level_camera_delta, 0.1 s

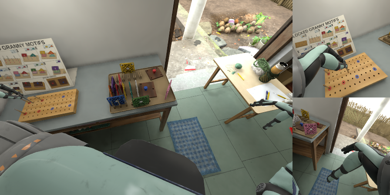R 450 442 177, -43 91 0, 0 0 100, 81, tips 13 -10 103, 18 89 104, 3 90 105. L -608 427 282, 45 88 14, 29 0 -96, 0, tips 13 -32 105, 13 -46 106, 6 -36 56. Base. Head 20 54. Camera 617, -2 85 52, 100 3 0

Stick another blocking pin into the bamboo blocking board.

R500500500t500500500i500500500 L465522496499482502500t501492498i501508498m500500500
